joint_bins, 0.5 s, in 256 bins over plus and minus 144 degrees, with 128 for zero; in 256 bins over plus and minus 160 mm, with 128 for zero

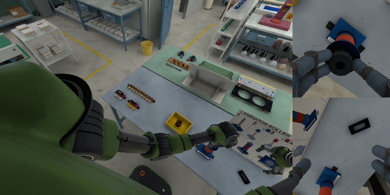R joints 32 16 94 35 -89 124, 549 -435 1081, 0 0 -100, -86 -51 0, 86, tips 0 -52 146, 12 51 147, -12 51 147. L joints -44 29 67 12 -63 157, 509 -209 1028, -4 9 -100, 44 -89 -9, 27, tips 0 23 146, 12 -21 147, -12 -21 147. Torso joints 830. Base. Camera 94 39 1826, 48 33 -81, 56 -83 0

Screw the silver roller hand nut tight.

128 128 128 128 128 128 175 128 128 128 128 128 128 128 128 128 130 136 115 144 106 74 20 128 118 122 128 137 124 128 137 124 128 128 128 128
